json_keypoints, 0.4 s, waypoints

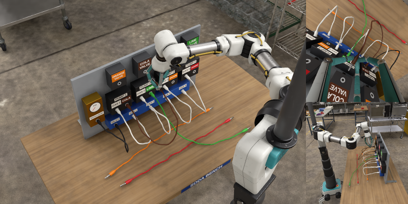R 612 -157 311, 21 -4 -98, 16 99 -1, 7, tips 0 -17 199, 4 4 197, -5 4 197. Base. Camera -214 737 1492, 47 -50 -73, -73 -68 -1
{"arm": {"points": [587.5, -151.9, 428.4, 610.2, -169.7, 311.1, 614.4, -143.4, 311.0], "thumb": [0.0, -16.8, 199.5], "index": [3.9, 4.2, 196.5], "middle": [-5.2, 4.1, 197.0]}, "base": [0.0, 0.0, 0.000]}

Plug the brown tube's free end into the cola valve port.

{"arm": {"points": [621.5, -155.7, 430.0, 645.9, -178.3, 313.1, 650.5, -139.9, 313.0], "thumb": [0.0, 13.8, 187.0], "index": [-3.1, -17.8, 189.5], "middle": [0.8, -15.9, 190.9]}, "base": [0.1, 0.0, 0.000]}
